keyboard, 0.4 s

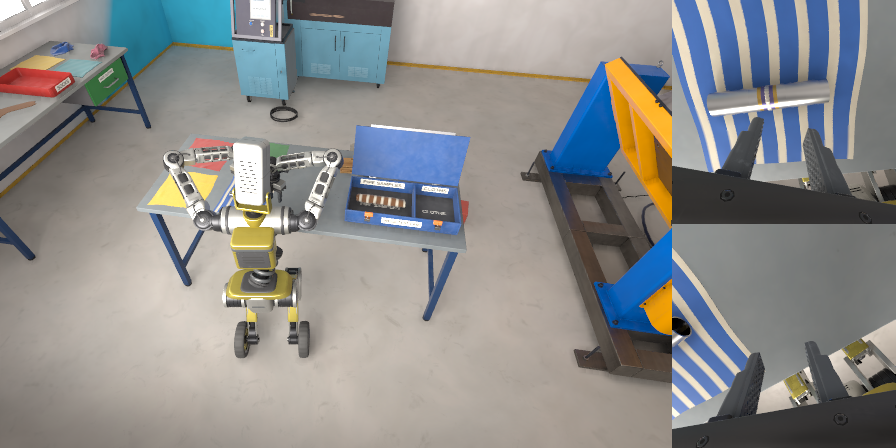R -271 1279 1360, 0 100 -1, 88 0 -48, 42. L -439 1279 1455, 0 100 0, 88 0 -48, 41. Base. Camera 1386, 2 73 68, 100 -2 0

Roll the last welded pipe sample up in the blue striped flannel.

R> a1 B 0 0 12.4
